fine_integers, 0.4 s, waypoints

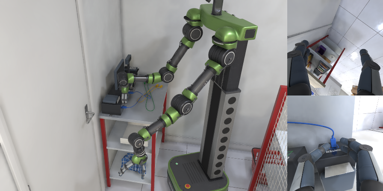R 595 -240 955, 4 18 -98, 40 90 18, 25, tips 0 -21 145, 12 21 146, -12 21 146. L 688 443 883, 45 16 -88, -89 4 -45, 126, tips 0 75 145, 12 -74 147, -12 -74 147. Base. Camera 883 1519 2116, -20 -83 -53, -97 24 0
59501,-24047,95538,6480,30580,2900,2503,0,-2147,14505,1152,2065,14632,-1151,2066,14648,68828,44267,88334,-18928,18929,-2874,12610,0,7517,14544,1151,-7409,14653,-1152,-7409,14653,0,0,0

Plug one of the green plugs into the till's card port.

55051,-29689,96504,8018,29393,2618,1674,0,-1701,14455,1152,1665,14632,-1151,1616,14648,68865,44279,88366,-18926,18927,-2874,12610,0,7517,14544,1152,-7409,14653,-1151,-7409,14653,6,-3,0
